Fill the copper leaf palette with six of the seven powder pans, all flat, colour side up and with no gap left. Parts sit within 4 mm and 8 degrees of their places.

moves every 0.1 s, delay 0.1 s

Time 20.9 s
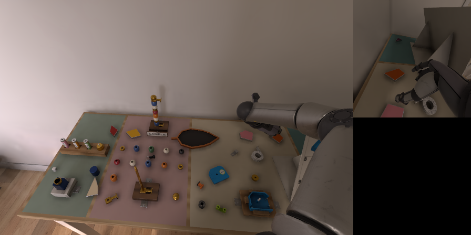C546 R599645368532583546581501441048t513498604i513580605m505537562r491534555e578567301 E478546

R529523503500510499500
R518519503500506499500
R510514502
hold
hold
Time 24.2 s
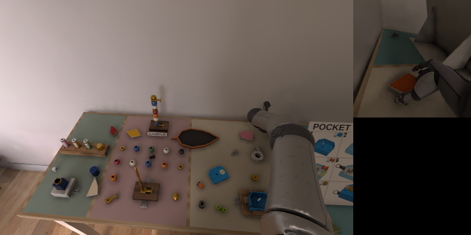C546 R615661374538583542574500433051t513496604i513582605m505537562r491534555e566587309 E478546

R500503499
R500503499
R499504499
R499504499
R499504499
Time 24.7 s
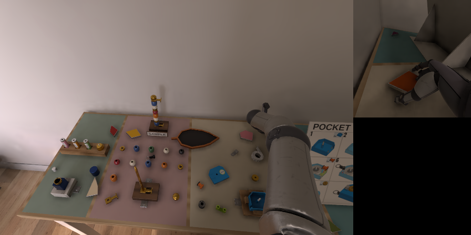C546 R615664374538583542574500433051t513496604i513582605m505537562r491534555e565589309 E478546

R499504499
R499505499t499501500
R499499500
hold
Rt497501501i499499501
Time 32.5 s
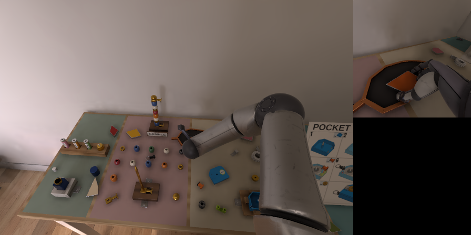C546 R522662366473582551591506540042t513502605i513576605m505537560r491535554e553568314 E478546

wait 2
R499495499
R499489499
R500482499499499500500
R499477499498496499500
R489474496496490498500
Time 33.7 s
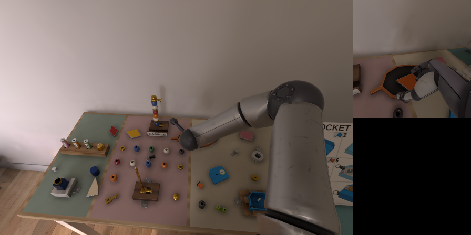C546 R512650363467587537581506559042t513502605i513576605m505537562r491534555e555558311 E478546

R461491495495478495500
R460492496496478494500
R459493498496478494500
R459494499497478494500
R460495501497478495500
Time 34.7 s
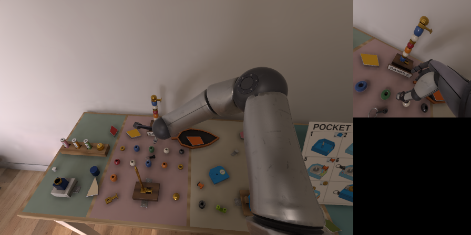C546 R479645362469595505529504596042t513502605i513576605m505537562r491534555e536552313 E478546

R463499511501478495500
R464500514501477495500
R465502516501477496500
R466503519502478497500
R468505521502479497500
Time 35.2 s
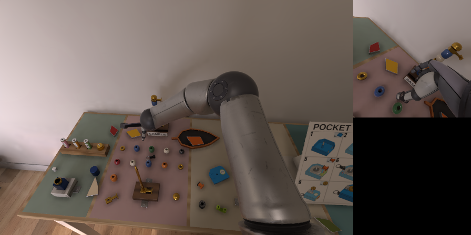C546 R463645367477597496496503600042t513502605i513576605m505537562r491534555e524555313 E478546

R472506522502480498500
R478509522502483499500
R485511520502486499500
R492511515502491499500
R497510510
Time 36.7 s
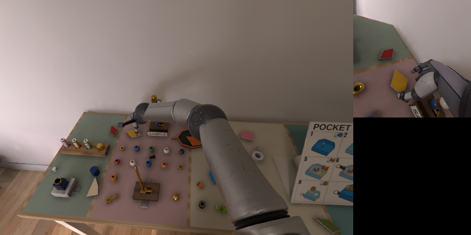C546 R450655379482598493465501594039t513503605i513575606m505537562r491534555e517577315 E478546

R494518497
R495515498r500500499
R496512499t500503500i500497500
R497508499t500511500i500489500
R498505498i500489500
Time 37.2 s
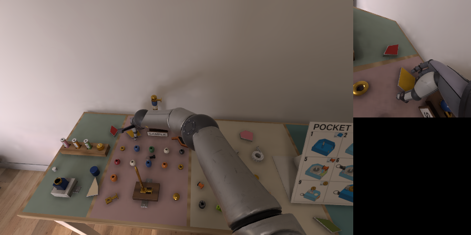C546 R448663378482598492465501594036t513505605i513573606m505537562r491534555e513585314 E478546

R499502499t500506500i500494500
Ri500497500
Rt501506499i501493499m500500497r500500498
Rt501508499
Rt500510499i501490499r500500497
Rt500511499m500500497
Rr500500498
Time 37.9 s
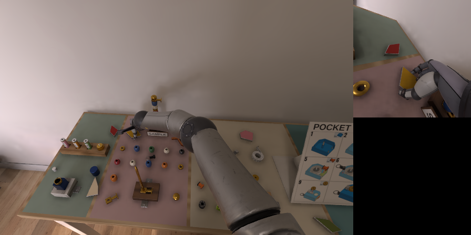C546 R448664379482598493465500594028t513511604i513567605m505537559r492534552e513586314 E478546

Rt500510499m500500497r500500498
R499497499m500500497r500500498
R500492499
R499486495i501490499m500500498r500501498
R500481489
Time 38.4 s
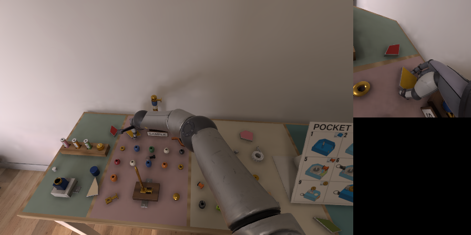C546 R448663378482598493465501594028t513511604i513567605m505537555r492534550e513585314 E478546

R504474479501498501500
R512466469502496502500t501510499m500501499r500501498
R524462463502492503500
R537463462502489504500
R547468465502485505500
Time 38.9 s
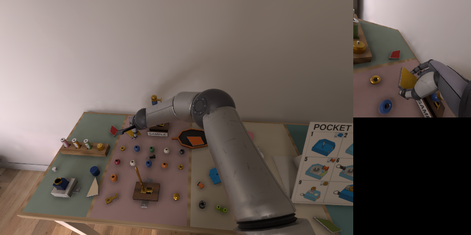C546 R453650369480598494460497591028t513511604i513567605m505538553r491535547e518566315 E478546

R554474471501482505500
R559480479501480505500
R562486485500479503500
R563492492500479502500
R564497498500479500500
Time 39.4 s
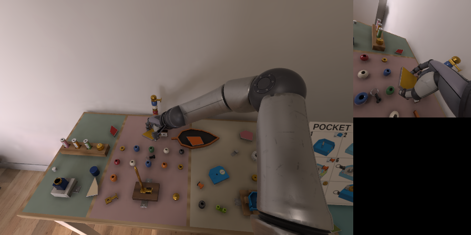C546 R476641359475596490437492577028t513511604i513567605m505538553r491535547e544552312 E478546

R564503505499480498500
R564508511499480496500e501500500
R561514517499481495500e497512506
R556519523500482494500e495525512
R548524528500485494500e493536515
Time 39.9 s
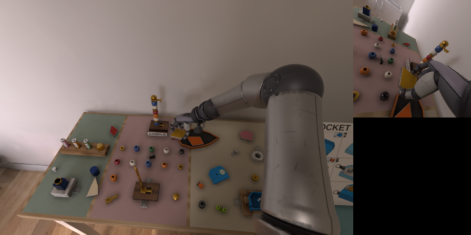C546 R504644363482597483417495556028t513511604i513567605m505538553r491535547e548549310 E478546

R539528531500488494500e491546517
R528528531501492495500e491549515
R518526528501495497500e489550512
R510519522
R504513515501499499500
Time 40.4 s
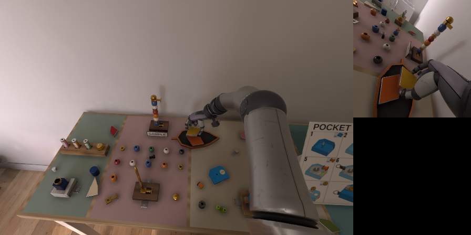C546 R518655375491598481410500543028t513511604i513567605m505538553r491535547e545568316 E478546

R501507509
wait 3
R500499499
hold
hold
R501500499
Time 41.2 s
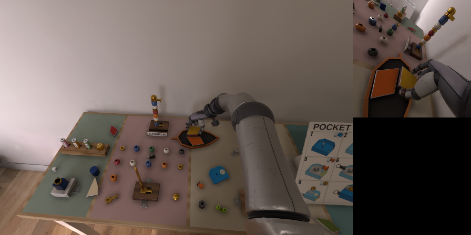C546 R519658379492598482409501543028t513511604i513567605m505538553r491535547e543576317 E478546

R501501500501500500500
R501502500
R500503499
R500503499
R500503499
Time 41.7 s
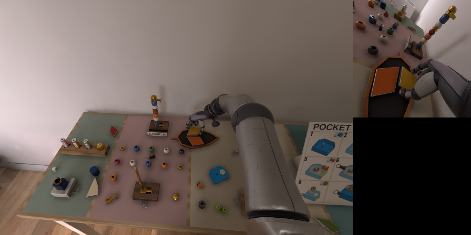C546 R520660379492598482409500542028t513511604i513567605m505538553r491535547e543578317 E478546

hold
R500500498t502510499i500490499m500500499r500501500
R500499497
R500499496
R500499496
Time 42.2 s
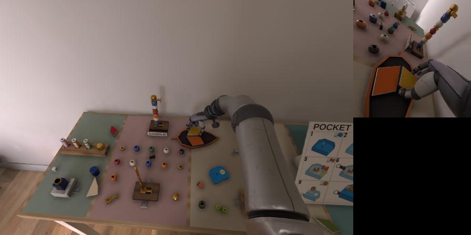C546 R520660379492598482409500542028t514511604i512567605m505538552r491536547e543578317 E478546

R500499496501500501500
R501500497501500502500
R501501498502500504500
R501502499502500504500
R500502499502500503500t500507499i501492499
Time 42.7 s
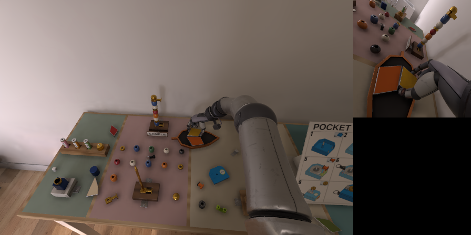C546 R520661378489598484410497543028t514511604i512567605m505538552r491536547e544577317 E478546

R500501499501500502500t500502500i500497500
R500500498t500499500i500501500
Rt500498500i500503500
Rt500497500i500504500
Rt500496500i500504500
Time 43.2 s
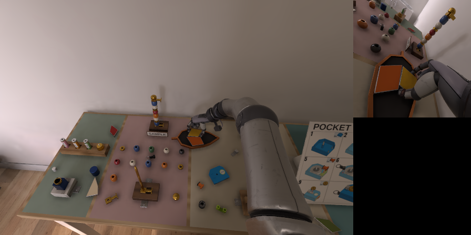C546 R520662378487598485410494543032t514509604i512569605m505538552r491536547e546579317 E478546

Ri500504500m500500502r500499501
Rt499498500m500499505r500499504
Rm500499507r500498505
Ri501500500m500499506r500498506
Rm500500505r500499504
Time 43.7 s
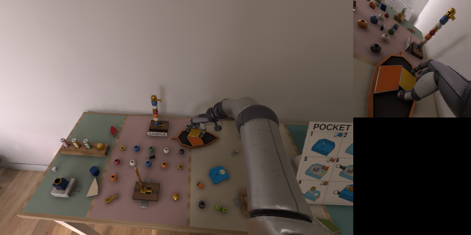C546 R520662378487598485410494543037t513505604i512573605m505536558r492535551e546579317 E478546

Rr500500503
Rm500500502r500500502
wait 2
R499494499
R499489499
R499482498
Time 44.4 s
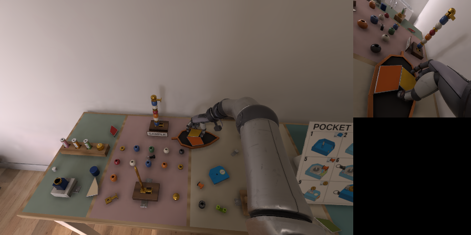C546 R520661378487598485410494542036t513505604i513573605m505536562r492534555e546578317 E478546

R498477496498499500500
R495468491494499501500
R490461485489498503500t500504500i500496500
R486461479486497504500
R483466475483497504500t500503500i500497500
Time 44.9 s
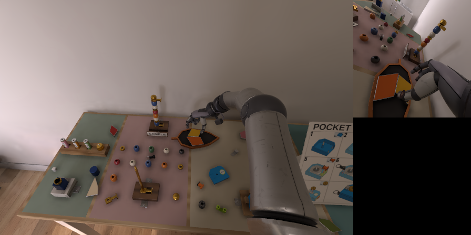C546 R519651376486597479409496542036t513506604i513572605m505536562r492534555e546569316 E478546

R483475474483497503500t500503500i500497500
R483481474485497503500t500508500i500492500m500500498r500500498
R485488478489498502500t500501500i499500500m500500501r500500501
R489493483493499502500i500502500m500500501r500500501
R494497490r500500501
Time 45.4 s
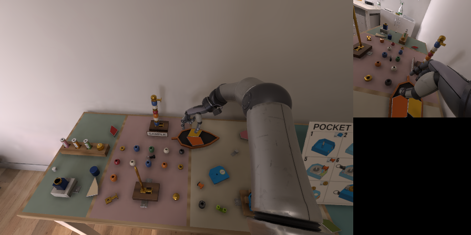C546 R512640365482589458408500538025t513513605i513565606m505536561r492534555e544562315 E478546

hold
hold
hold
B500500501
B500503508
B501509522
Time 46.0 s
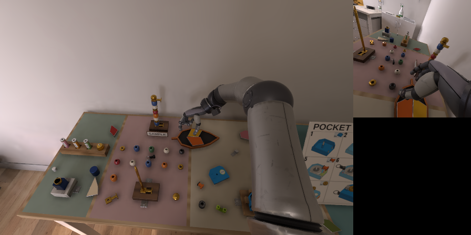C546 R510639362482587455408500538030t513510604i513569605m505536563r492534556e544561314 E478546

B501516538
B501522552
B500526562
B500528569
B501529571
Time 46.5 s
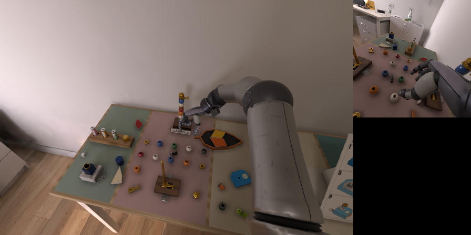C546 R510639362482587455408500538030t513510604i513569605m505536563r492534556e544561314 E478546

B501528569
B500526564
B500522554
B501517541
B501511526
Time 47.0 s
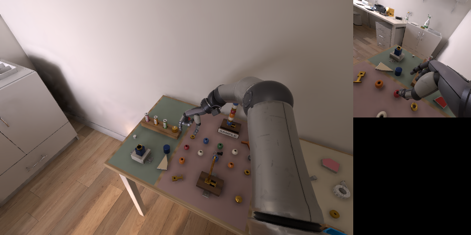C546 R511639362482587455408500538030t513510604i513569605m505536563r492534556e545561314 E478546

hold
R501499499
hold
hold
hold
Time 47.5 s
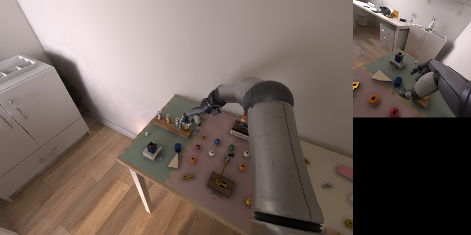C546 R510639362481587455408500538030t513510604i513569605m505536563r492534556e544561314 E478546

R498499498
R496499494
R492500488501499500500
R483503478502498499500
R477507470503497499500
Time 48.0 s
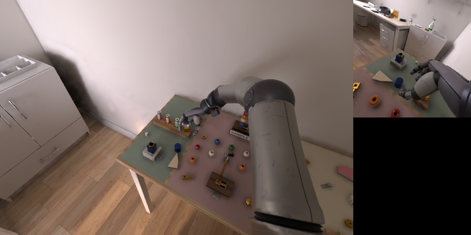C546 R509640361482588455408500538030t513510604i513569605m505536563r492534556e544559314 E478546

R475515467504497498500
R477522469503497499500
R483525475502498499500
R489525483502498499500
R494519490
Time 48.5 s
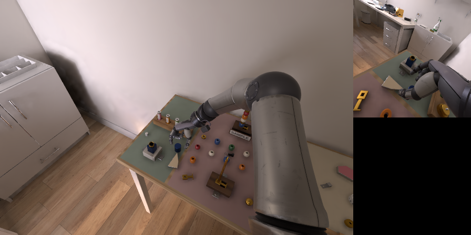C546 R500647349485590458406500534030t513510604i513569605m505536563r492534556e544555313 E478546

R497513494
R498506497
hold
hold
hold
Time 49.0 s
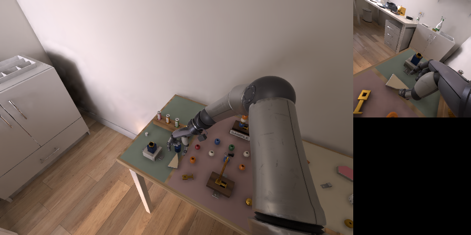C546 R499652346486590459406500533030t513510604i513569605m505536563r492534556e543558314 E478546

R499504496
R498508494
R496513491
R495516489
R495518488
R495517489
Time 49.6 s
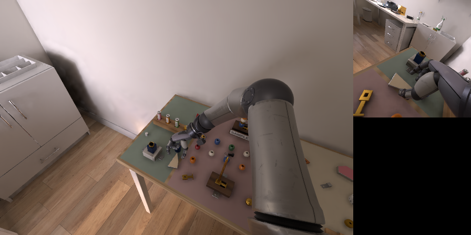C546 R498656344486590459406500533030t513510604i513569605m505536563r492534556e544560314 E478546

R496514490
R497511492t500505500i500496500
R497507494t500512500i500488500e497503501
R498504496
Rt500504500i500497500m500500499
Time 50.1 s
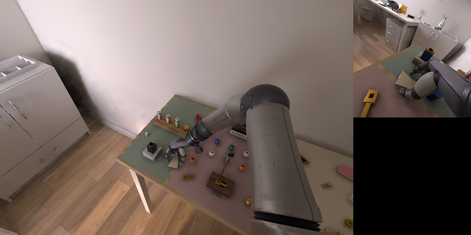C546 R496663341486590459406500533024t513514605i513565606m505536563r492534556e544563315 E478546

Rt500507498i500494498m500500498r500500498
Rt500509498i501492498m500500497
Rt500510498i501490498r500500497
Rm500500497
Rm500500497r500500498
Rr500500498
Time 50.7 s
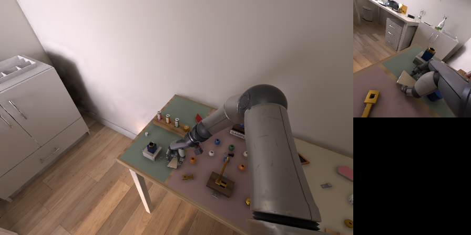C546 R496663340486590459406500533016t513519604i513560605m505536559r492534553e543564315 E478546

Rm500500497r500500498
R500497499
R500493499t501509498m500500497r500500498
R501486499
R504479499500501500500
R515472499500505500500m500501499r500501498
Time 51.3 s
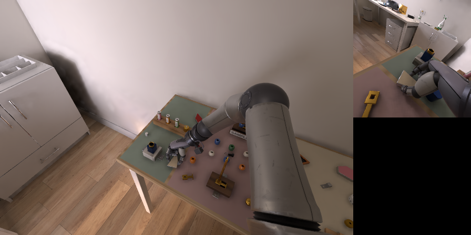C546 R496661340486590459406500533016t513519604i513560605m505536554r492534550e543562315 E478546

R531466500500510500500
R546465500500515500500
R556469500500518500500e542471474
R561476499500520500500m500501499r500501499e541477472
R563481499499521500500e539482472
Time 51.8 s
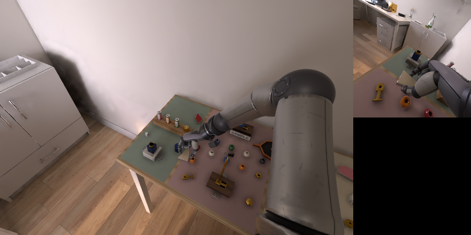C546 R513647341478590463414500550017t513519604i513560605m505537553r492535548e559548305 E478546

R565486500499522500500e537487472
R566489500500522500500e533490472
R566492500500522500500
R566493500500522500500
R566495500500522499500
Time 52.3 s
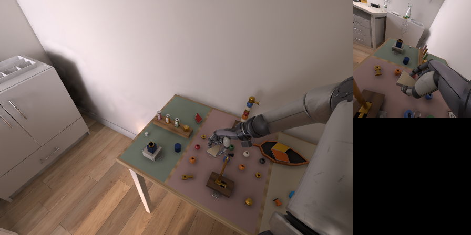C546 R538642342468590471432500574017t513519604i513560605m505538552r492536547e571544295 E478546

R566496500500522499500e518499482
R566498499499522499500e510500490
R566500500499522500500e504502498
R566502500500522500500e504505500
R566503501501522499500e508510500
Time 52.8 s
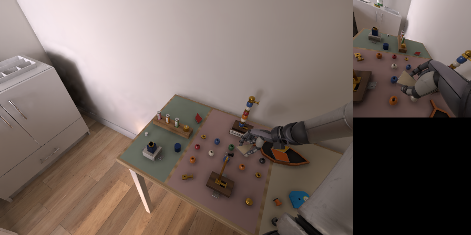C546 R567641342460590482460500592017t513519604i513560605m505538552r492536547e578543289 E478546

R566505500500523499500e512514498
R566507500500523499500e511518502
R565510500500522500500e512523502
R564513500500522499500
R561516500500521499500
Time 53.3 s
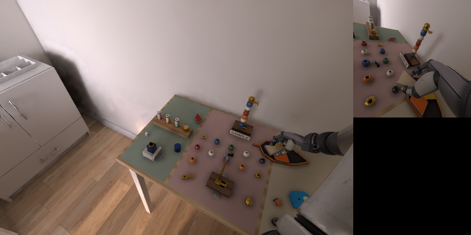C546 R596644343457590497493500600017t513519604i513560605m505538552r492536547e582550289 E478546

R556519500500519499500
R546522500500516500500
R534524500500512500500
R522522500501508499500
R512517500501505499500
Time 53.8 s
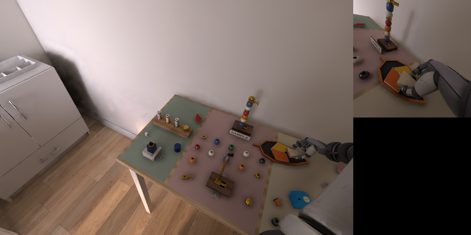C546 R618652344457590507519501598017t513519604i513560605m505538552r492536547e590563287 E478546

R505511499
hold
hold
hold
hold
hold
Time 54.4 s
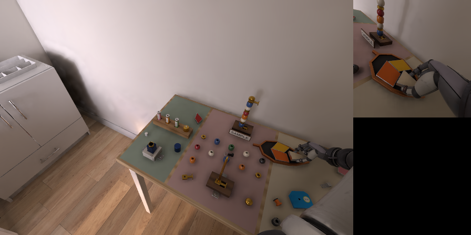C546 R622657344458590510523500597017t513519604i513560605m505538552r492536547e592569285 E478546

hold
R498499501
R497499501
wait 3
R500500499
R500501499
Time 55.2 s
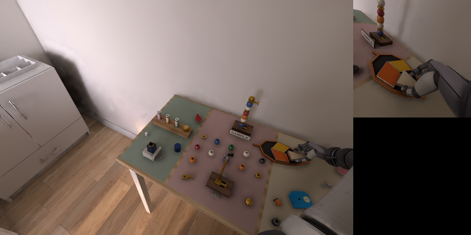C546 R621657344458590510523500597017t513519604i513560605m505538552r492536547e592569285 E478546

R500503498
R500504499
R499505499
R499504499
hold
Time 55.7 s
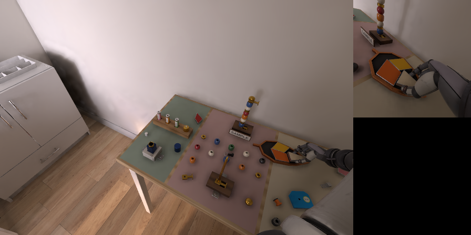C546 R622659344458590510523500597017t513519604i513560605m505538552r492536547e592570285 E478546

R498500500
R497499500500499500500
R496499500
R497499499499499500500
R497500500
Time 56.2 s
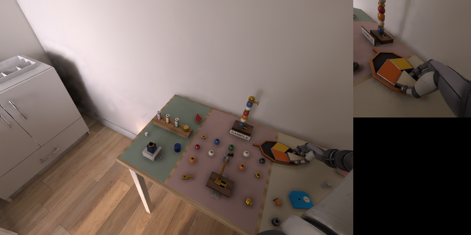C546 R621660344458590510522500597017t513519604i513560605m505538552r492536547e593571285 E478546

R498501500497500500500
R499503500496500501500
R499503500496500501500
R499502500496500501500
R499501500
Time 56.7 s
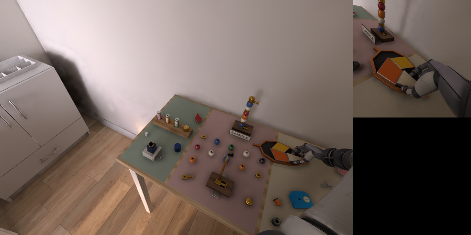C546 R621661344457590505522505597017t513519604i513560605m505538552r492536547e592572285 E478546

hold
R498499499
Rt501506499i501493499
R498499499t500502500i500498500
Rt500499500i500501500
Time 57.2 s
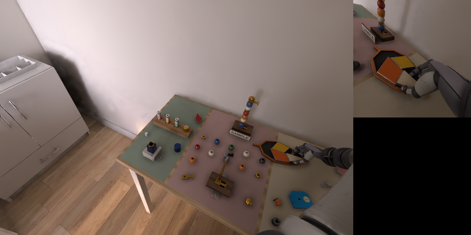C546 R621661344457590504522507597017t513519604i513560605m505538552r492536547e592572286 E478546

Rt500498500i500502500
R499500499t500496500i500503500
Rt500496500i500503500
Rt500496500
hold
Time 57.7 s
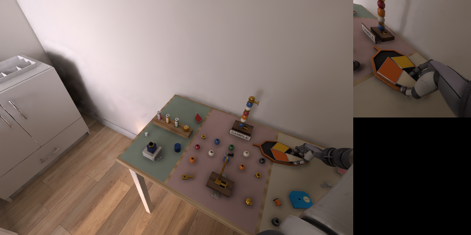C546 R621661344457590504522507597022t513516604i512564605m505538552r492536547e592572285 E478546

Rm500499503r500499502
Rm500499505r500499504
Rr500500505
Rm500500505r500499505
Rm500500505r500499504
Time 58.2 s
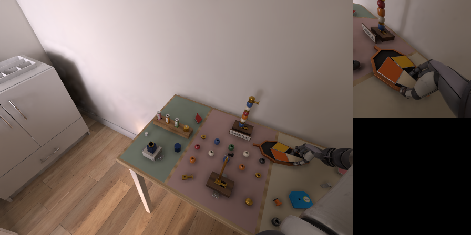C546 R621661344457590504522507597025t513514604i512565605m505537557r492535551e592573285 E478546

Rr500499504
Rm500499503
hold
hold
E492500
E470500
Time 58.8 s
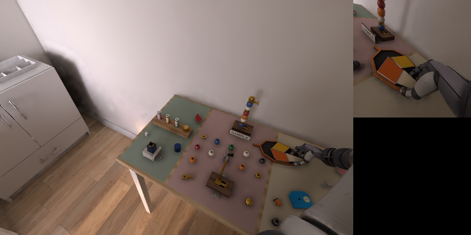C546 R621661344457590504522507597024t513514604i512565605m505536562r492534556e592573285 E478546

E438500
E405500
E378500
E364500
E363500
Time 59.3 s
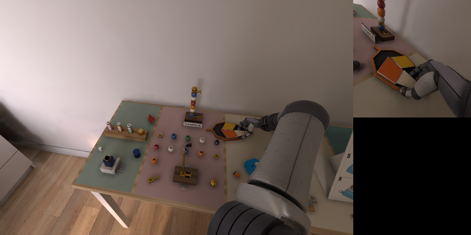C546 R563661383459590486481507598024t513514604i512565605m505536562r492534556e561573318 E454546

E377500
E404500
E440500
hold
hold
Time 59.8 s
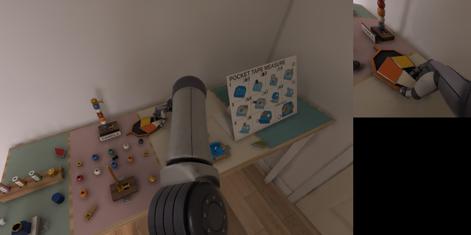C546 R473661394472590467432507573024t513514604i512565605m505536562r492534556e505572337 E423546

hold
hold
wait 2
R500494498t499497500i500503500
R500488499t499494500i500506500
R500480500500502500500t500494500
